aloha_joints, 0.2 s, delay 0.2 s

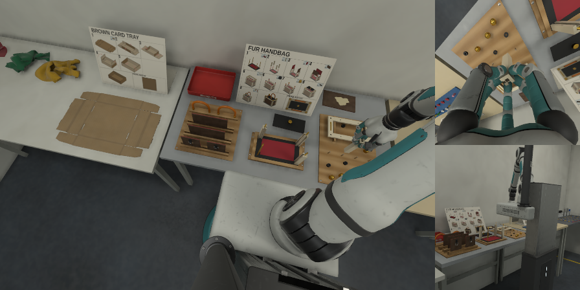R joints 36 29 115 0 35 -37, 450 -280 215, 1 -1 -100, 100 3 1, 17, tips 0 -16 147, 16 -5 147, 9 14 147, -9 14 146, -15 -5 146. Torso joints 874. Base. Camera -1 199 938, 38 9 -92, 24 -97 0
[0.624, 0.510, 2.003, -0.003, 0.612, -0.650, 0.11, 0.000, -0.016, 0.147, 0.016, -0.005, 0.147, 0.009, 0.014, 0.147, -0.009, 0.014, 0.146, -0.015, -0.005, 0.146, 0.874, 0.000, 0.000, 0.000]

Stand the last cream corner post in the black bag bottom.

[0.422, 0.302, 2.246, 0.002, 0.585, -0.452, 0.02, 0.000, -0.003, 0.140, -0.001, 0.000, 0.137, 0.004, -0.001, 0.139, -0.003, 0.002, 0.139, -0.002, -0.002, 0.138, 0.874, 0.000, 0.000, 0.000]
